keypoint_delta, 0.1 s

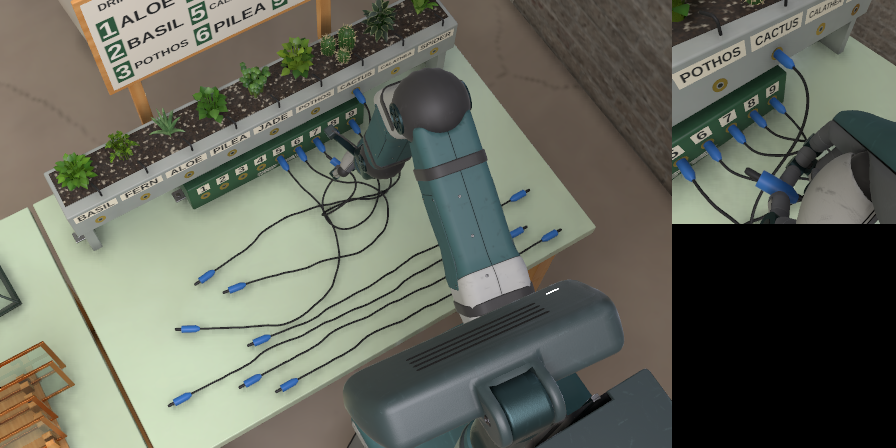R -6 1543 819, -59 81 -5, 51 42 75, 0, tips 19 36 106, 18 58 107, 7 45 63. Base. Camera 1684, -1 91 42, 100 1 0

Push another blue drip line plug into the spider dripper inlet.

R560503529500500521499497511t502516490i503485491m500500500 B500500500
